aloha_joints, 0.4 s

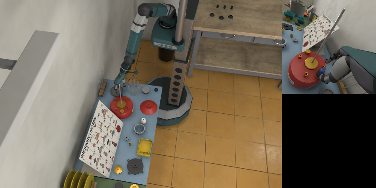R joints -68 51 105 -21 15, 264 577 159, -8 20 -98, 55 83 13, 32, tips 15 14 124, 15 78 125, 6 43 74. Torso joints 785. Base. Camera -226 1664 1763, 17 -56 -81, -96 -29 0
[-1.194, 0.888, 1.834, -0.373, 0.256, 0.34, 0.015, 0.014, 0.124, 0.015, 0.078, 0.125, 0.006, 0.043, 0.074, 0.785, 0.000, 0.000, 0.000]

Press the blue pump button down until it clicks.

[-1.191, 0.920, 1.745, -0.198, 0.338, 0.16, 0.015, 0.024, 0.124, 0.015, 0.066, 0.125, 0.006, 0.043, 0.074, 0.785, 0.000, 0.000, 0.000]
